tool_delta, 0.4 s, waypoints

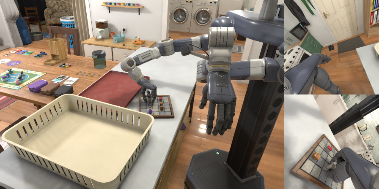R 38 625 991, 1 97 -26, 100 -1 -2, 12, tips 16 28 125, 15 66 126, 6 43 68, -10 41 62, -21 40 56. L 190 376 500, -11 99 3, 2 -2 100, 96, tips 15 12 123, 21 -106 124, 4 -106 125, -13 -107 122, -28 -104 102. Base. Camera 659, 0 51 86, 100 1 0

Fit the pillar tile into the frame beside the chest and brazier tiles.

R497500489500502500501t500500500i501499500m500500503r500500501l501499503 L500500500500500500500 B500500500
